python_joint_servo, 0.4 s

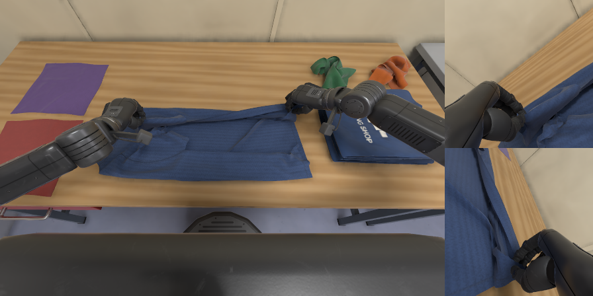R joints 47 63 -61 106 66 -35 -15, 493 -245 857, 28 -1 -96, 61 77 17, 0, tips 17 43 122, 22 57 125, 4 59 125, -12 54 122, -27 56 109. L joints 21 65 -42 138 8 -68 69, 412 248 906, 33 0 -94, -94 0 -33, 0, tips 16 -49 121, 21 -57 126, 4 -50 123, -12 -48 122, -28 -51 109. Torso joints 302. Base. Head 0 60. Camera 73 0 1373, 47 0 -88, 0 -100 0
right.servo_j([0.815, 1.106, -1.067, 1.853, 1.159, -0.604, -0.258])
right.gripper.move(0.000)
right.move_thumb(0.017, 0.043, 0.122)
right.move_index(0.022, 0.057, 0.125)
right.move_middle(0.004, 0.059, 0.125)
right.move_ring(-0.012, 0.054, 0.122)
right.move_little(-0.027, 0.056, 0.109)
left.servo_j([0.365, 1.137, -0.736, 2.408, 0.139, -1.187, 1.197])
left.gripper.move(0.000)
left.move_thumb(0.016, -0.049, 0.121)
left.move_index(0.021, -0.057, 0.126)
left.move_middle(0.004, -0.050, 0.123)
left.move_ring(-0.012, -0.048, 0.122)
left.move_little(-0.028, -0.051, 0.109)
torso.move(0.302)
base.move(0.000, 0.000, 0.000)
head.move(0.001, 1.052)

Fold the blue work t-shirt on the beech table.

right.servo_j([0.902, 1.013, -1.071, 1.706, 1.307, -0.712, -0.372])
right.move_thumb(0.017, 0.056, 0.117)
right.move_index(0.021, 0.047, 0.121)
right.move_middle(0.005, 0.055, 0.123)
right.move_little(-0.028, 0.056, 0.109)
left.servo_j([0.561, 1.051, -0.710, 2.299, 0.357, -1.253, 1.041])
left.move_thumb(0.020, -0.078, 0.102)
left.move_index(0.020, -0.032, 0.114)
left.move_middle(0.005, -0.044, 0.120)
